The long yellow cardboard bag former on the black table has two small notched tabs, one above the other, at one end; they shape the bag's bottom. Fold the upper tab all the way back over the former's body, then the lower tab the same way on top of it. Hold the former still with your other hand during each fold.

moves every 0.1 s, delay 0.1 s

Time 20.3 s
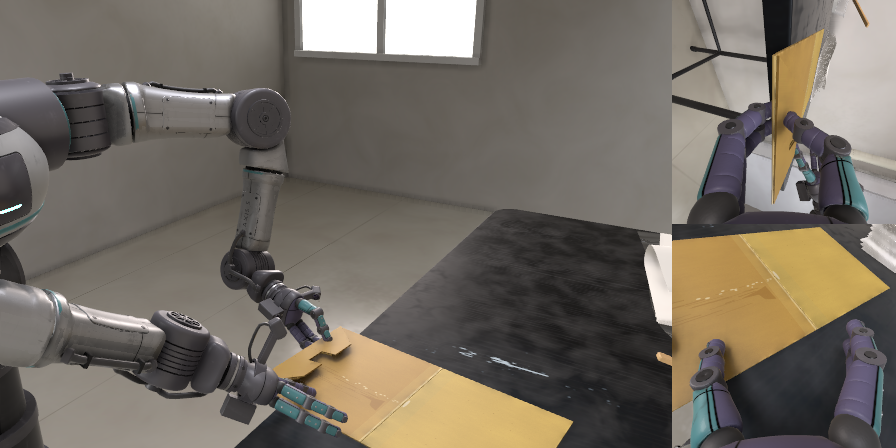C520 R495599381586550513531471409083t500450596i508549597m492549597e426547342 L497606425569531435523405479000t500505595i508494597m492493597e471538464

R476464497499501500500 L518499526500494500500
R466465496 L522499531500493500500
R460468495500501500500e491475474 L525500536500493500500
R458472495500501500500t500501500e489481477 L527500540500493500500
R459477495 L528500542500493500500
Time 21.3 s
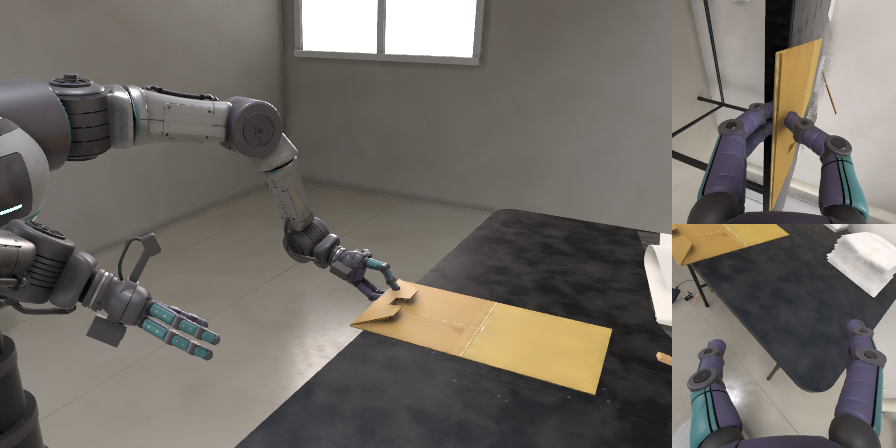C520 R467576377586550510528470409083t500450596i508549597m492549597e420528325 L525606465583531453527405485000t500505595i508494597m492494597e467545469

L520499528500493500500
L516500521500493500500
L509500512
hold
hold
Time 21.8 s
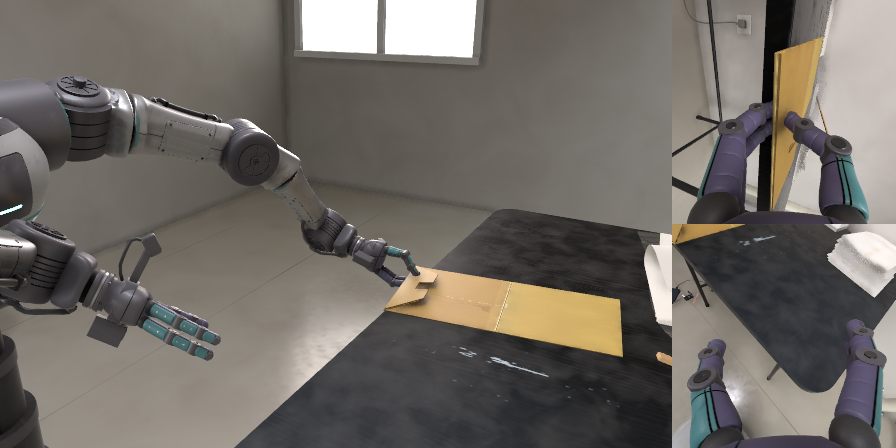C520 R467576377586550510528470409083t500450596i508549597m492549597e420528325 L532606474586531460528405487000t500505595i508494597m492494597e466552467

hold
Lt500489494i500512494m500512494
Lt500501500i500501500m500501500
Li500499500m500499500
hold
Lt500500499i500499499m500499499
hold
L497499501t500502500i500498500m500498500
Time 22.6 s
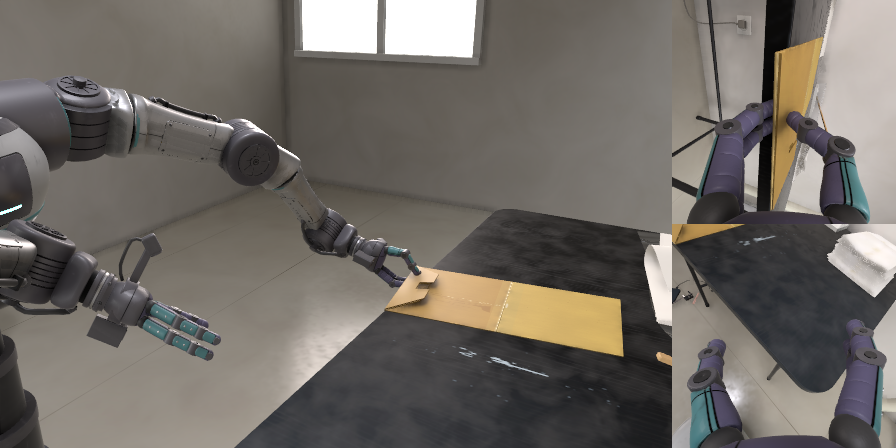C520 R467576377586550510528470409083t500450596i508549597m492549597e420528325 L532606474586531461528405487005t500508595i508491597m492491597e466552467

L492499504t500507501i500493500m500494500
L484502505500502502500t500511501i500491500m500491500
L475507504502505505500t500513501i500489500m500489500
L479509501503506505500
L493508499502503503500
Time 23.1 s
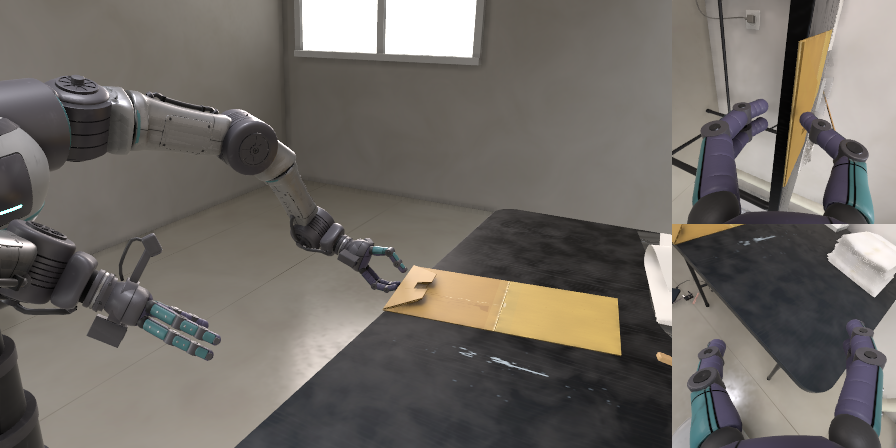C520 R467576377586550510528470409083t500450596i508549597m492549597e420528325 L524608476583536457532407484026t500519596i508482597m492482597e465548470

L504506497
L510503495
L513501494
L516500493
L516500493
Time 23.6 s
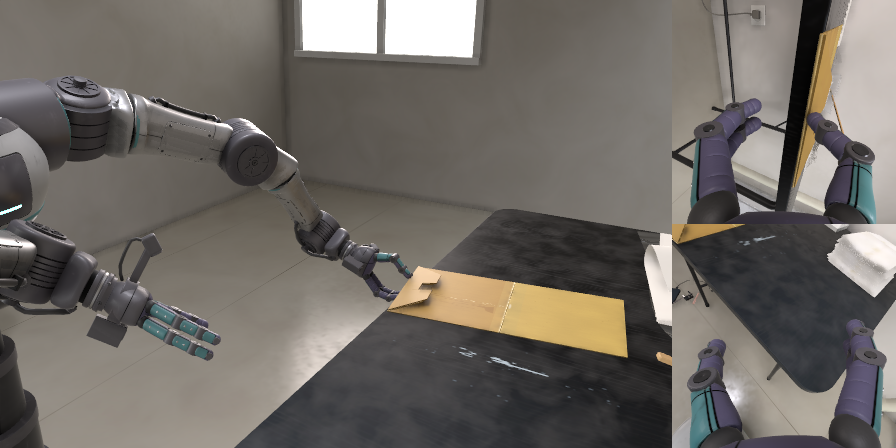C520 R467576377586550510528470409083t500450596i508549597m492549597e420528325 L529610473582537456533407482033t500523596i508478597m492479597e465553467

L514499494
L510499496
L505500498
L501500499
hold
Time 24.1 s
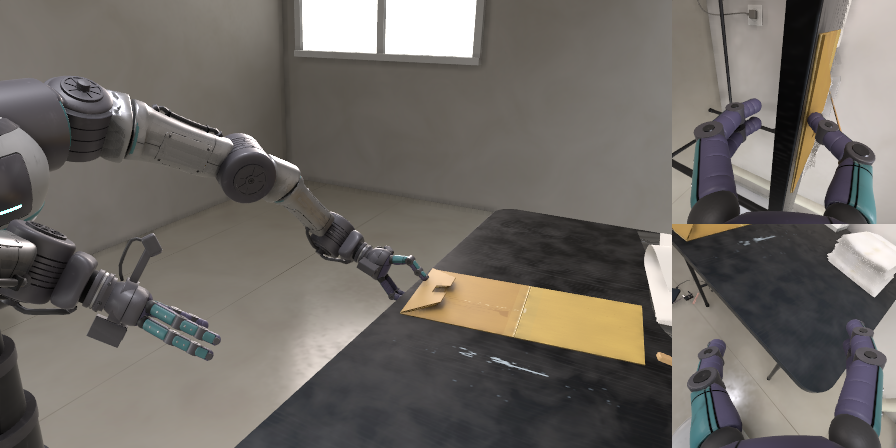C520 R467576377586550510528470409083t500450596i508549597m492549597e420528325 L533610471582537456533407482033t500523596i508478597m492478597e465557465

hold
L491499504
L481496509t500501500i500498499m500498500
L469489514t500505500i500495499m500494500e500467518
L462482517t500508500i500491500m500491500e494461524
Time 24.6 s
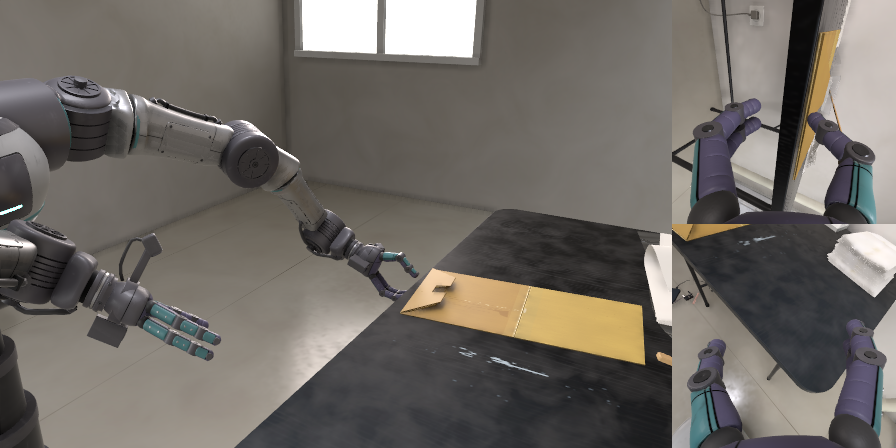C520 R467576377586550510528470409083t500450596i508549597m492549597e420528325 L526608475582538457533407482036t500524596i508477597m492477597e465548470

L468477512t500510500i500489500m500489500e492462522
L478474506t500510500i500490500m500490500e496465512
Re499500500 L484472505i500493500e500469502
L490479505
hold
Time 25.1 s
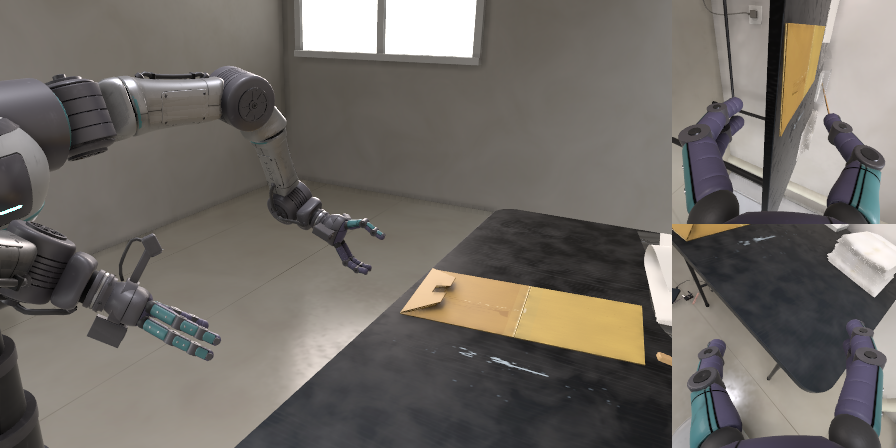C520 R467576377586550510528470409083t500450596i508549597m492549597e420529325 L514596479582538457533407482060t500536596i508465597m492465597e464531475

hold
hold
hold
hold
hold
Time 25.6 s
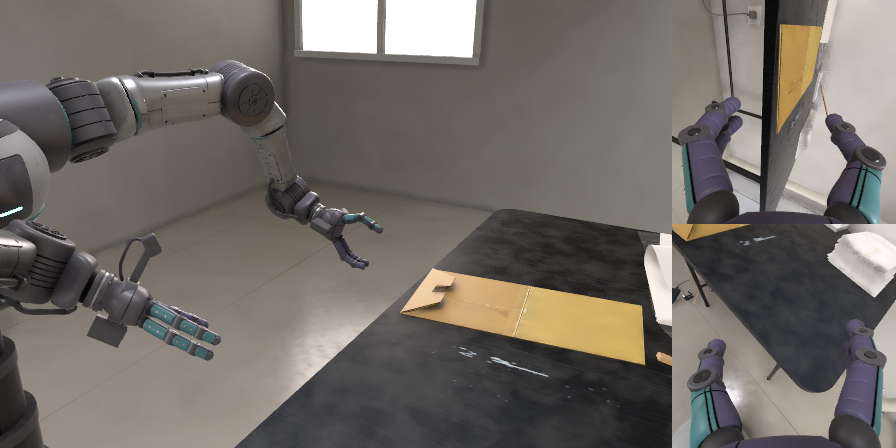C520 R467576377586550510528470409083t500450596i508549597m492549597e420528325 L514595480582538456533407482061t500537596i508464597m492464597e464531475

hold
hold
hold
hold
hold
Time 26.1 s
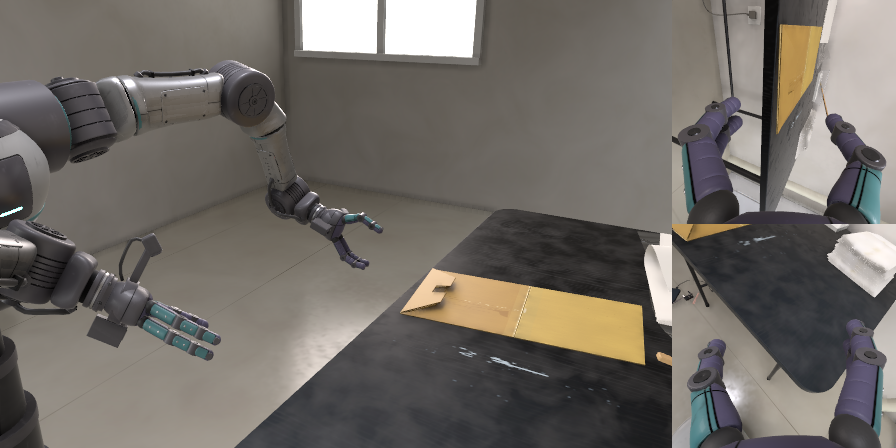C520 R467576377586550510528470409083t500450596i508549597m492549597e420528325 L514595480582538457533407482061t500537596i508464597m492464597e464531475

done
